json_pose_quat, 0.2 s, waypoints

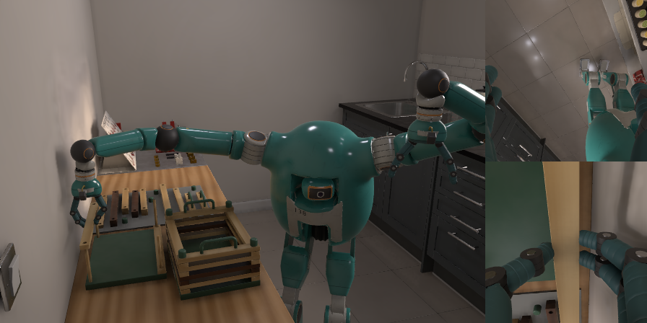R 495 -668 953, 1 -4 -100, 52 -85 4, 19, tips 0 -19 145, 12 18 146, -12 18 146. L 399 313 1169, 0 0 -100, 0 -100 0, 126, tips 0 75 145, 12 -74 147, -12 -74 147. Base. Camera 1532 198 1552, -90 -30 -31, -31 95 -2
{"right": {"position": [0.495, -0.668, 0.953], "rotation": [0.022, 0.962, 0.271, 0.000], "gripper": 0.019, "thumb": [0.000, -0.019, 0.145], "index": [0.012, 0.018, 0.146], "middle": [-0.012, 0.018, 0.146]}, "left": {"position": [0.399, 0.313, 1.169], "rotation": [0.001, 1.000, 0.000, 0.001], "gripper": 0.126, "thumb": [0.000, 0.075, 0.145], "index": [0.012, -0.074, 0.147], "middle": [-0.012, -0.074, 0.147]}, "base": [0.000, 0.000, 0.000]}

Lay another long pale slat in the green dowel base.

{"right": {"position": [0.495, -0.668, 0.927], "rotation": [0.022, 0.962, 0.271, 0.001], "gripper": 0.005, "thumb": [0.000, 0.010, 0.130], "index": [0.012, -0.006, 0.135], "middle": [-0.012, -0.006, 0.135]}}
